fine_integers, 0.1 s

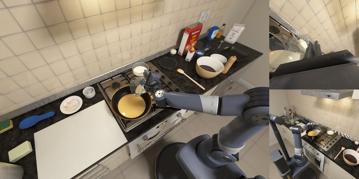R 587 174 286, 97 -20 -14, 6 -36 93, 9. Base. Camera 137 483 792, 56 -29 -78, -47 -88 -1
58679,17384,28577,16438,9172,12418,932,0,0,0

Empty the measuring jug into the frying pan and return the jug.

58645,18502,28384,15713,9683,12046,0,-1,-5,-1
